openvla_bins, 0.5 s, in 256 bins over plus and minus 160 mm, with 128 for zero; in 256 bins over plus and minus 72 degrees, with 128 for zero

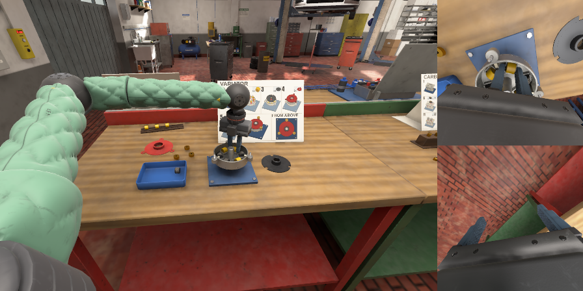R 788 158 267, 0 84 54, -86 -27 43, 110. L 62 10 768, 0 84 54, 91 23 -36, 23. Head 31 32. Camera 503, 0 -84 -54

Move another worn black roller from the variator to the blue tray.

128 128 128 128 128 128 255 125 92 97 128 128 128 53 128 128
